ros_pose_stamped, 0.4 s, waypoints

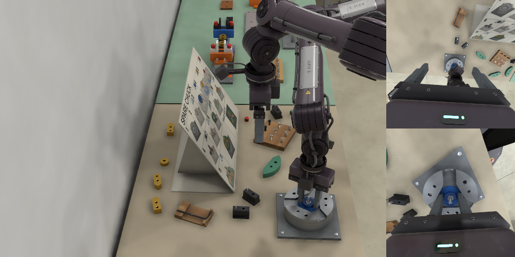R 363 39 66, 0 0 -100, -89 46 0, 35. L 506 82 368, 0 0 -100, 0 -100 0, 110. Base. Camera 526 1139 1161, 10 -79 -61, -99 -9 -5
right_pose: {position: {x: 0.3634, y: 0.0393, z: 0.0656}, orientation: {x: -0.520, y: 0.854, z: 0.001, w: 0.000}}
right_gripper: {position: 0.0350}
left_pose: {position: {x: 0.5060, y: 0.0819, z: 0.3676}, orientation: {x: -1.000, y: 0.000, z: 0.001, w: 0.000}}
left_gripper: {position: 0.1100}
base: {forward: 0.0000, left: 0.0000, turn_left: 0.000}

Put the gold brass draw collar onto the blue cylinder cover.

right_pose: {position: {x: 0.3641, y: 0.0390, z: 0.1039}, orientation: {x: -0.536, y: 0.844, z: 0.001, w: 0.000}}
left_pose: {position: {x: 0.5059, y: 0.0819, z: 0.3676}, orientation: {x: -1.000, y: 0.000, z: 0.001, w: 0.001}}
base: {forward: -0.0001, left: 0.0000, turn_left: 0.000}
